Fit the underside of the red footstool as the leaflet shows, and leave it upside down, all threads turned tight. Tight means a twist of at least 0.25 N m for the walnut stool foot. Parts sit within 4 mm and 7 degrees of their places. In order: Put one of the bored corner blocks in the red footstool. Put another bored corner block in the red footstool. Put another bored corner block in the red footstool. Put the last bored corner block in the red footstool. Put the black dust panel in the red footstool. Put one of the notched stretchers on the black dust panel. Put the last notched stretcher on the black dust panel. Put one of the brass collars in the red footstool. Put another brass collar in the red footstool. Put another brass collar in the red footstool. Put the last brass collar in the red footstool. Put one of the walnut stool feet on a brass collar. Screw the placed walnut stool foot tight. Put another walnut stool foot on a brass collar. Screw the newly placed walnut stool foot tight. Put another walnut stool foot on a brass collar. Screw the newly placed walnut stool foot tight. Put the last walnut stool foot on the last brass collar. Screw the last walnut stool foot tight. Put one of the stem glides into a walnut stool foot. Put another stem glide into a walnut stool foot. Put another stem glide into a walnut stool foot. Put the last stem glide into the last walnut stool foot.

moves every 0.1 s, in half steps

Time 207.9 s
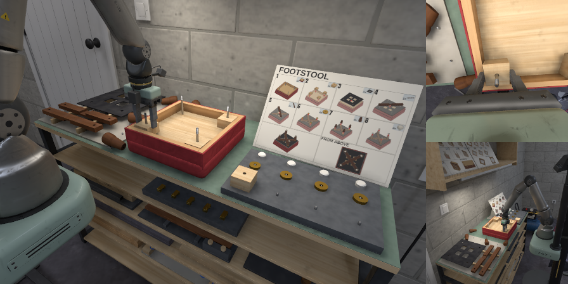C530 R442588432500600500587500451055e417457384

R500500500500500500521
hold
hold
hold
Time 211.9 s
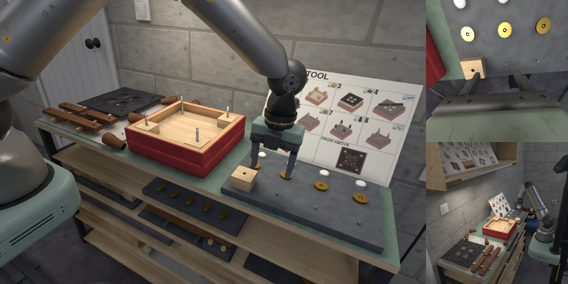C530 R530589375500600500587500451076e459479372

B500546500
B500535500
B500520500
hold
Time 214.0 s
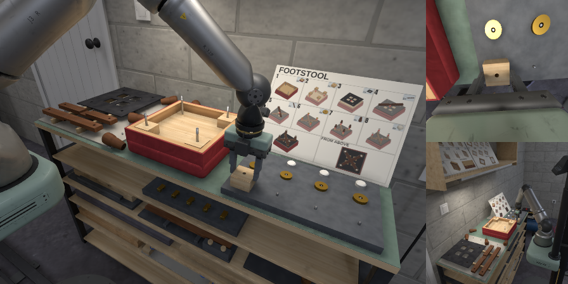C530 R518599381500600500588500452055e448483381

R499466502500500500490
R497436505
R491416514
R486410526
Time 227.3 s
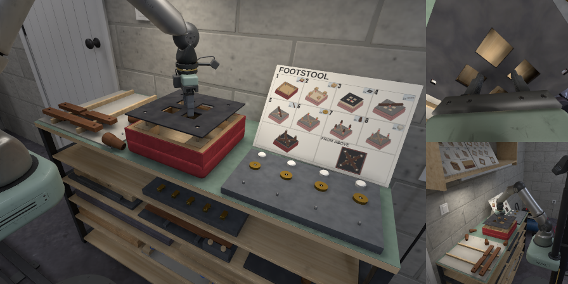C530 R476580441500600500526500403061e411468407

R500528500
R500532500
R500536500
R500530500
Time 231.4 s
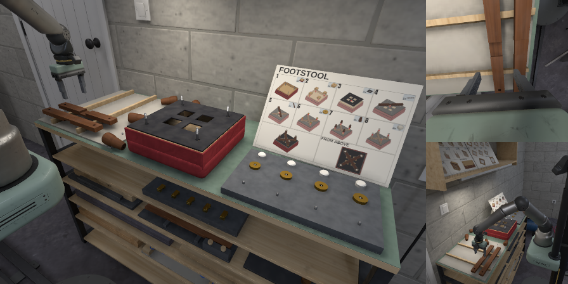C530 R353586493500600500451500413073e344476419

R492502503
R500500500502500501500
hold
hold
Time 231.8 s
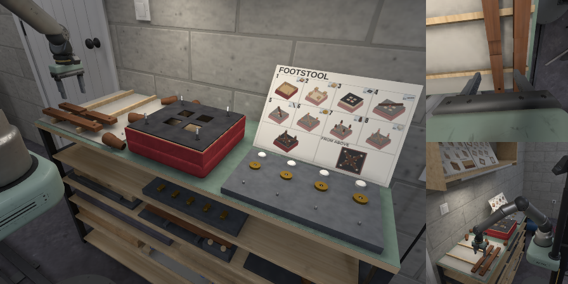C530 R353586493500600500451500413073e344477419

R507530499500500500484
R511558496500498500500
R511568496e493530525
R509562495
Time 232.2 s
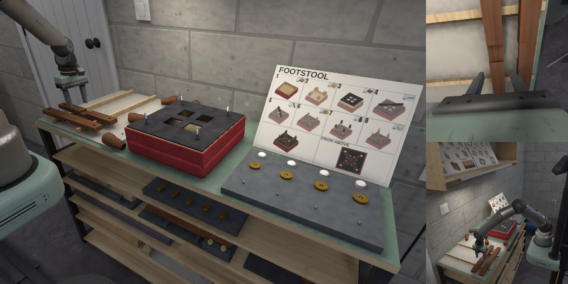C530 R354598493500600500451500413057e344481423

R503548497
R501530498500500500500
R500514500
hold
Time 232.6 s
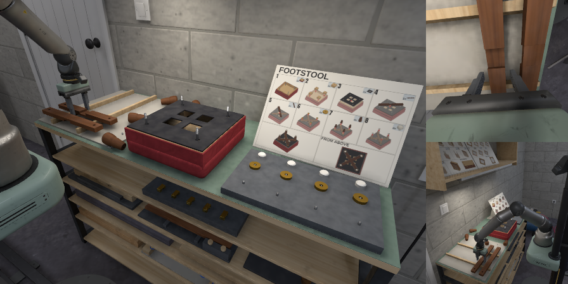C530 R355604492500600500451500413057e343485426

hold
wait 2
R500500500500500500460
R500500500500500500460
R500500500500500500460
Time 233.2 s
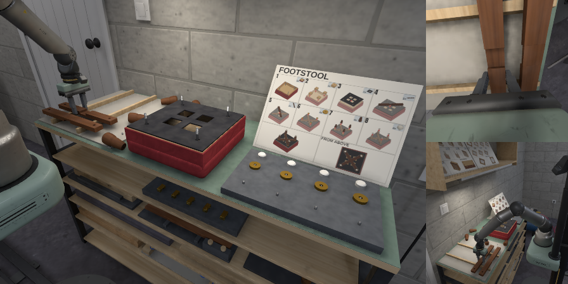C530 R355604493500600500451500413037e343485426

R500500500500500500490
R500494500500500500490
R500466500500500500490
R503436499
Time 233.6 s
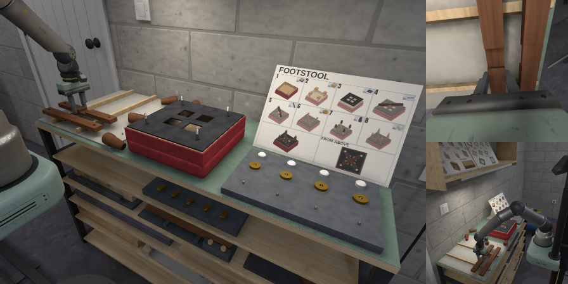C530 R355601493500600500451500413035e343483425

R518418491500496500500
R540420481500492500500
R564444470498488499500
R584468462498484499500
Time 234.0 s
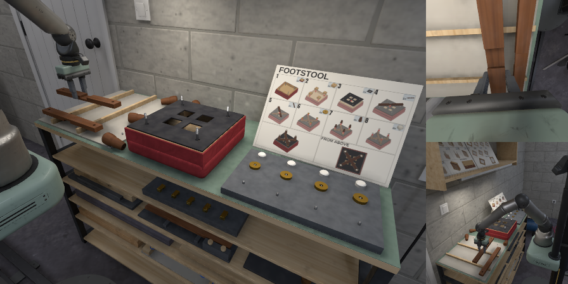C530 R363585488500600501457500410035e349472417

R590482458500482500500
R591488456500482500500
R591490456498482499500
R593488457498482499500
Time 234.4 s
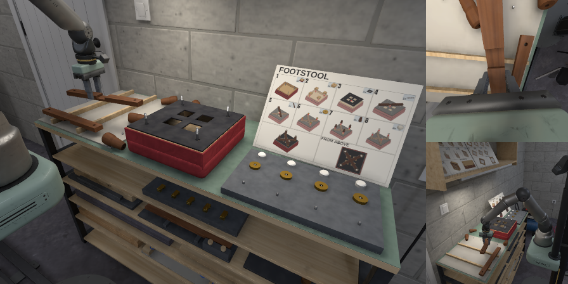C530 R384582479499600500470500405035e361466413

R594488455500482500500
R593490457500482500500
R591488456499482497500
R591488456499482497500
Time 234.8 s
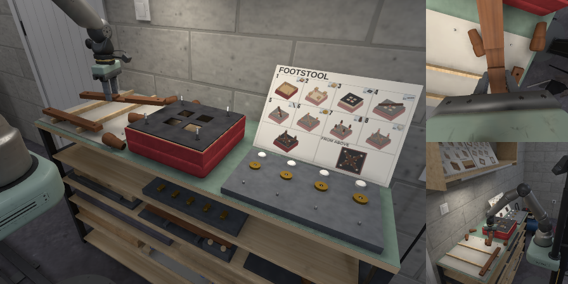C530 R404579469500600500484500401035e372461408

R591490456500482500500
R592490459500484500500
R593488457498484499500
R591488456498482499500
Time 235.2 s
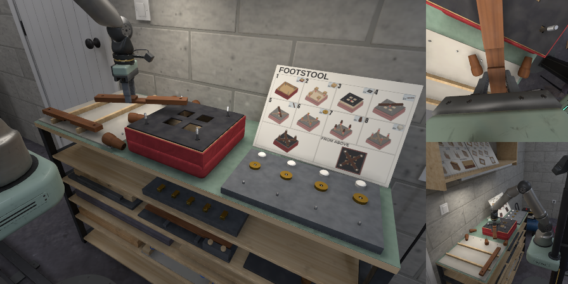C530 R425577459499600500498500400035e382459405

R593488457500482500500
R593488457501482498500e536502493
R593488457501482498500
R590490458500482500500
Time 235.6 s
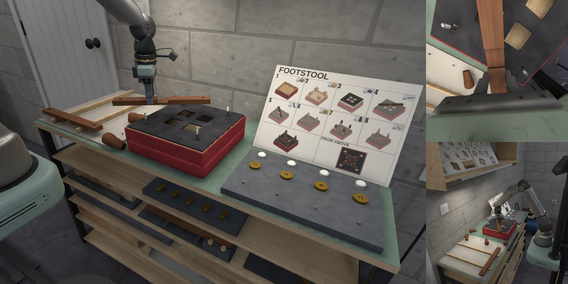C530 R445575449500600500513500401035e391459403

R591490456500482500500
R585490460499484497500
R567492469499488497500
R545494479500492500500
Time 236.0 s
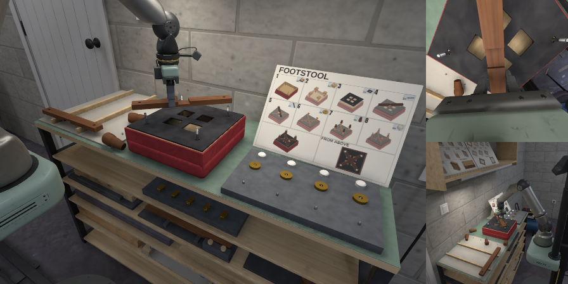C530 R463573440500600500525500403035e401461402

R523496489
hold
hold
hold
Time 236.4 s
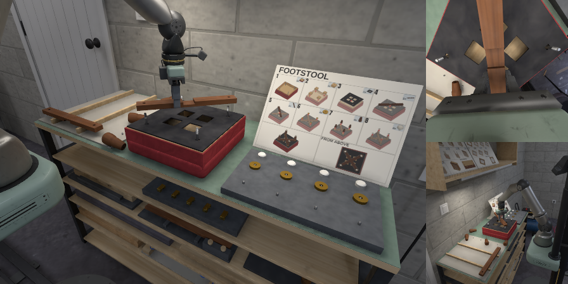C530 R466572439499600500526500403035e402461402

hold
R501512498500498500500
R501524498
R500522500
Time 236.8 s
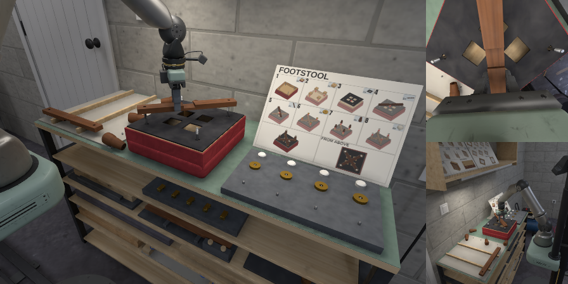C530 R466576439499600500527500404035e403462403

R498516499
R498524499
R500532500
R500530500
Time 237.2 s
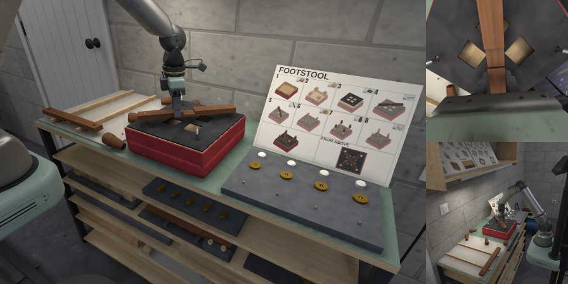C530 R466582438499600500527500404035e405464405

R500524500
R500520500
R502516501
R500508500
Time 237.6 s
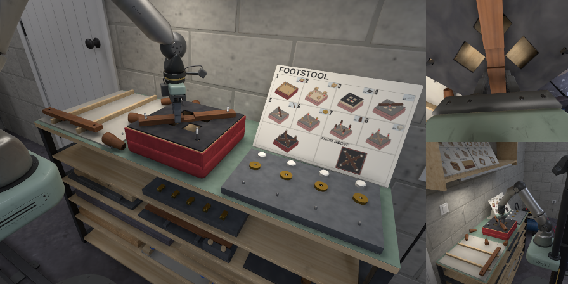C530 R466586438499600500527500404035e407466407

R500502500
hold
hold
R500500500500500500523
hold
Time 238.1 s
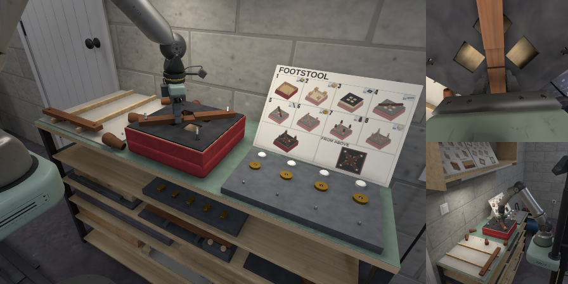C530 R466586439500600500527500404053e407466407

hold
hold
R498482499
R497452501
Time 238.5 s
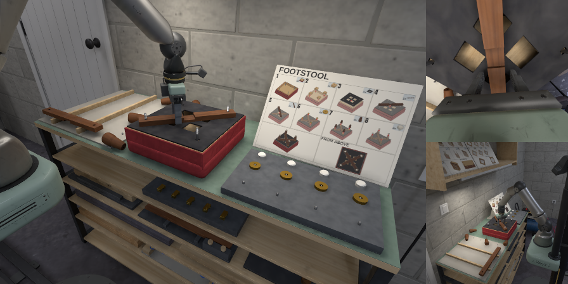C530 R466584439500600500527500404058e407466406

R477442507500504500500
R441460519500512500500
R415484527500516500500
R407500530500516500500
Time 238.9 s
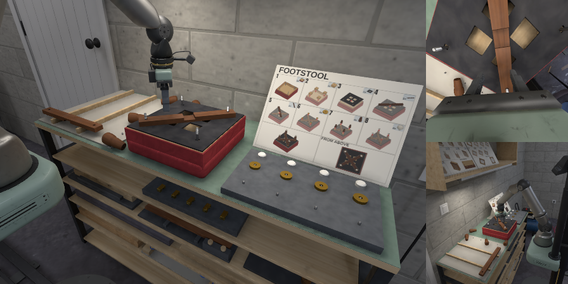C530 R455576442500600500520501402058e397460402

R407508530500518500500
R402510530500518500500
R402510530500518500500
R404510531499518502500e451498506
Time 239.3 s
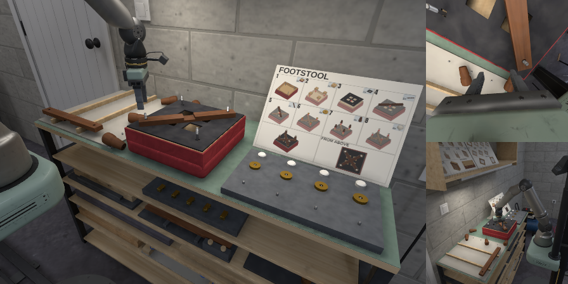C530 R433578449500600500506500400058e386458401

R404510531499516502500
R402510530500516500500
R404510531500518500500
R404510531500518500500
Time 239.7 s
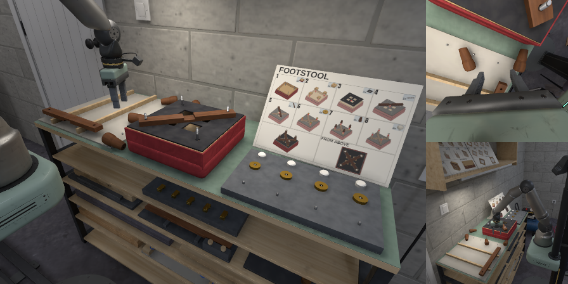C530 R414579455500600500494500400058e376458402

R404510531500518500500
R402508530500518500500
R404510531502516501500
R404510531501516503500
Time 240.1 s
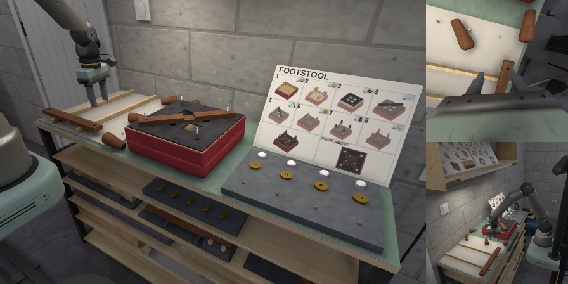C530 R390582463501600500479500402058e365459404

R404508531499518502500
R404510531500518500500
R404510531500518500500
R404510531500518500500
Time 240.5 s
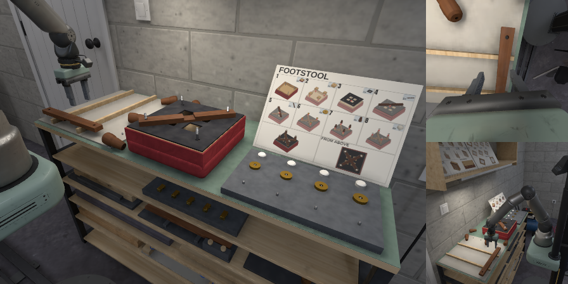C530 R369584470500600500465500406058e354463406

R404510531500516500500
R405510529502516501500
R420508525502516501500
R441506517500512500500
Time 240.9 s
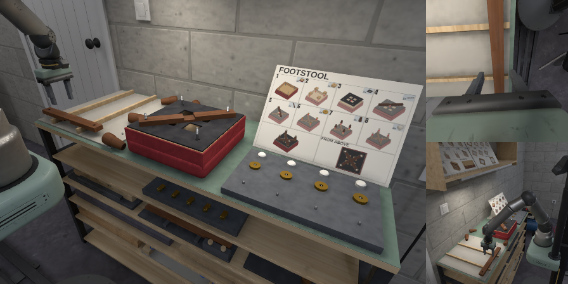C530 R350586476500600500455500411058e344468408

R466504511
R487502505
hold
hold
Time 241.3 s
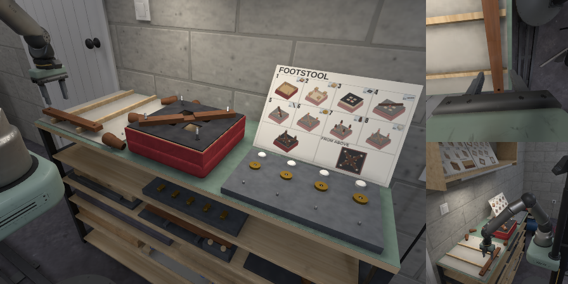C530 R344587478500600500451500413058e341470409

R507528499e492512512
R512556497
R512566497
R508558497
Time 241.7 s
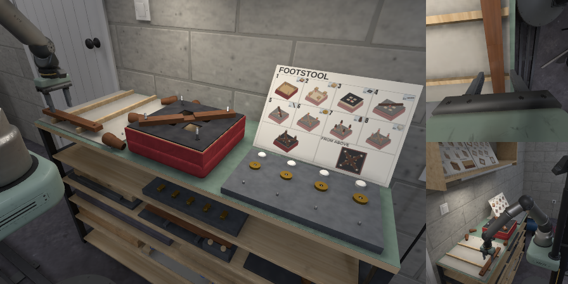C530 R346597477500600500451500413058e340474413

R503544499
R500530500
R500516500
hold
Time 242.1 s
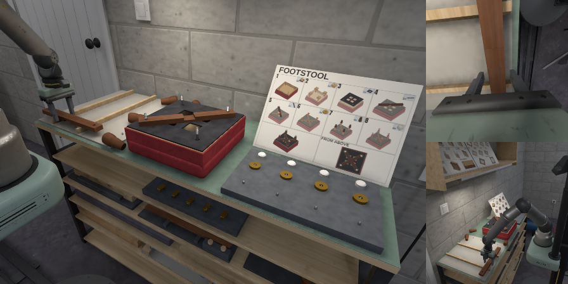C530 R346604477500600500451500413058e339478417

hold
hold
R500500500500500500460
R500500500500500500460
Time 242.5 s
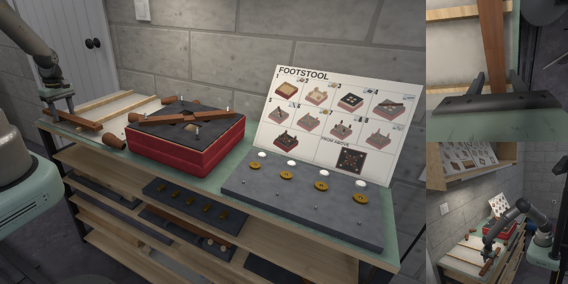C530 R346604477500600500451500413040e339478417

R500500500500500500460
R500500500500500500490
R500480500500500500490
R500448500500500500490
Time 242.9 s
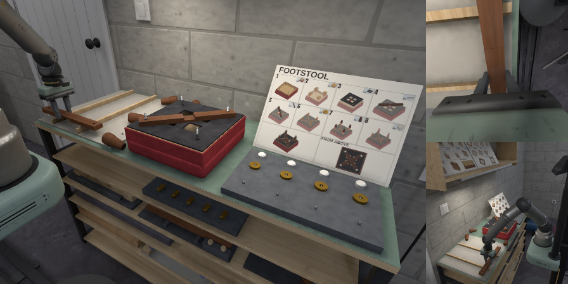C530 R346601477500600500451500413035e339477416

R508422497
R520408496500504500500
R539412492500508500500
R564430486500512500500
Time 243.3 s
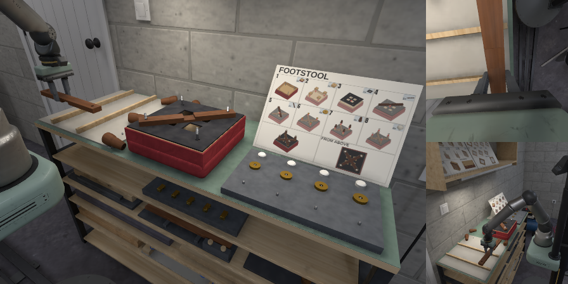C530 R353582476500600501448501415035e344467407

R585452484498514499500
R596472483498516499500
R600486480500518500500
R602490479500518500500
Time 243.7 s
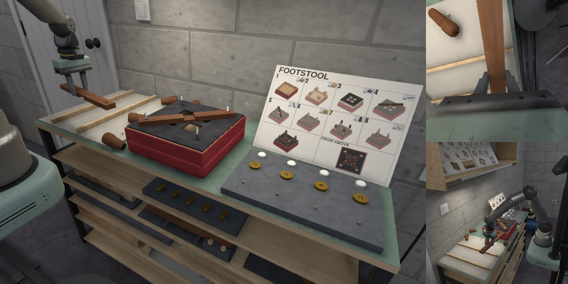C530 R374576471500600500437500422035e354461403

R601488481500518500500
R601490481498518499500
R600490478498518499500
R600490478501518498500
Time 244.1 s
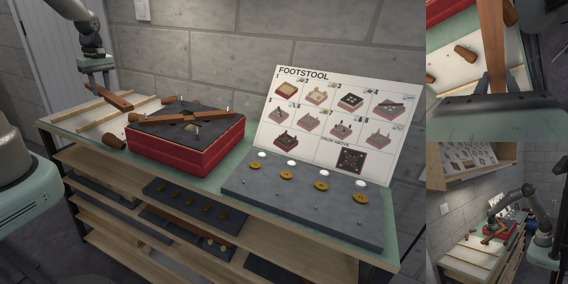C530 R397574467500600500427500432035e362460404

R600490480501518498500
R601490481498518499500e528506515
R601490481498518499500e529508518
R600488480500518500500e535508519
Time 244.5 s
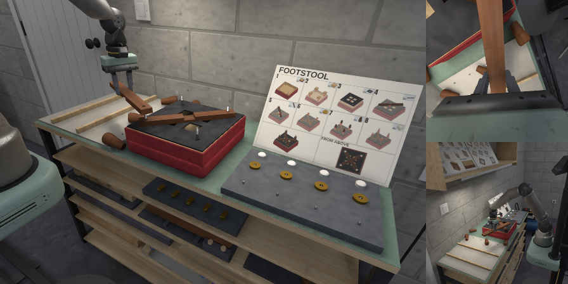C530 R420572462500600500418500443035e370460406

R602488479500518500500
R602490479500518500500
R601490481501518498500
R600490480499518497500
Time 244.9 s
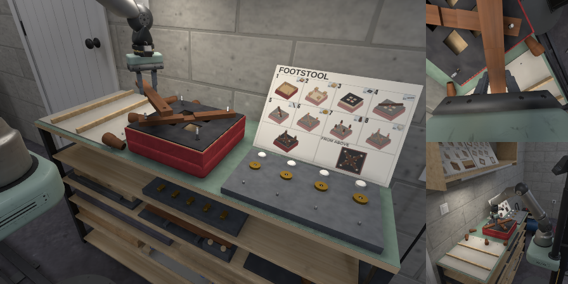C530 R442569457500600500411500455035e379463411

R600490480498520499500
R602490479500518500500
R602492479500518500500
R597496481500518500500
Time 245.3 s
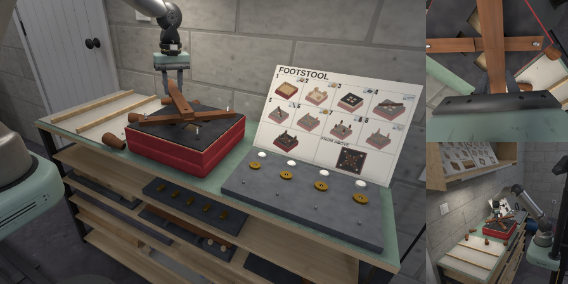C530 R462568453499600500406499467035e391468416

R576510484501514498500
R542528491
R514530498501502498500
R504516500
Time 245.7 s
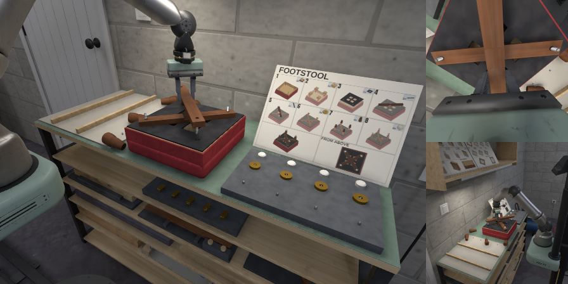C530 R473573451500600500404500473035e399473419

hold
hold
hold
hold
R497510501
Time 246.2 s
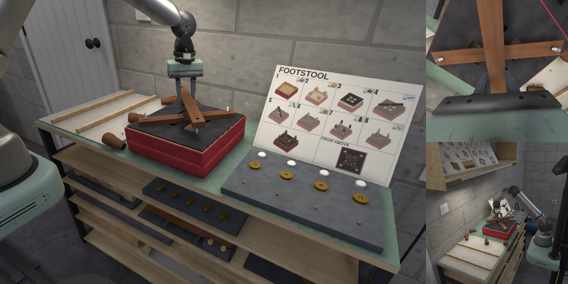C530 R473573451500600501404500473035e399473419

R497522503
R497522501
R500518500
R500524500
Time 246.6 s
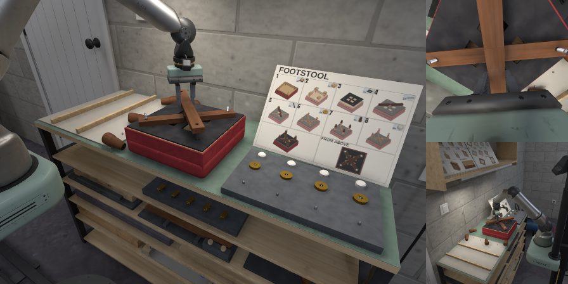C530 R473578451500600501404500473035e400475421

R500532500
R501530498
R501524498
R500518500
